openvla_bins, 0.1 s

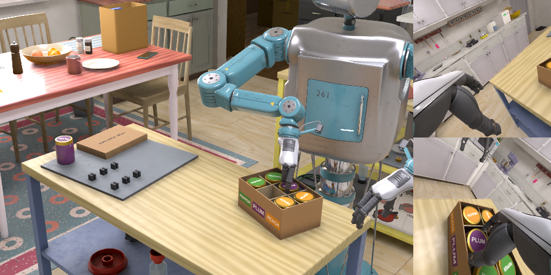R 240 139 1583, 0 92 40, -26 38 -89, 38, tips 15 10 125, 15 81 125, 6 45 62. L 390 187 1281, -23 82 52, 83 -11 54, 84, tips 15 3 124, 21 -96 125, 4 -96 125. Base. Camera 854, 1 -92 -40

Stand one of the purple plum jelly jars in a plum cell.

128 126 127 128 128 128 105 128 128 128 128 128 128 128 128 128 128 128 128 128 128 128 221 128 128 128 128 128 128 128 128 128 128 128 128
